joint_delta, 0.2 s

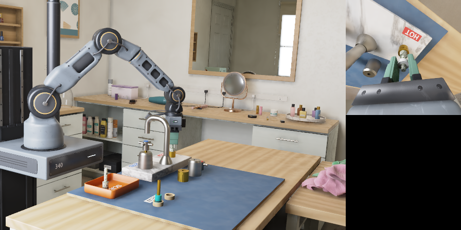R joints -49 38 93 -1 49 12, 386 377 110, 1 0 -100, -61 79 -1, 24. Torso joints 524. Base. Camera 1169 -1075 470, -47 87 -15, 87 48 5

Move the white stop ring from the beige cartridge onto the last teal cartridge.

R501458487500556499495 B500500500
